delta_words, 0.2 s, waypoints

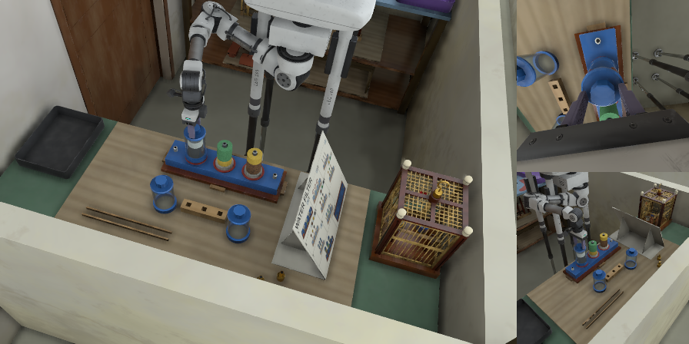R -145 1217 1091, 0 100 0, 21 0 98, 56. Base. Camera 1446, 5 80 60, 100 -7 0

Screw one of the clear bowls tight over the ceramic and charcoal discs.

R right 0 ccw 28 B500500500
